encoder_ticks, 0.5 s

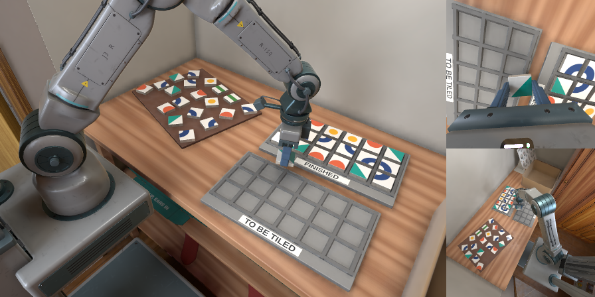R joints 27 37 -13 98 11 47 21, 485 -317 899, -1 1 -100, 91 41 -1, 47. Torso joints 507. Base. Camera -75 -561 1456, 57 47 -67, 64 -77 0
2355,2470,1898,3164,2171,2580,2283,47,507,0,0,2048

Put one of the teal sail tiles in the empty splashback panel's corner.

2470,2589,1868,2936,2201,2690,2282,37,507,0,0,2048
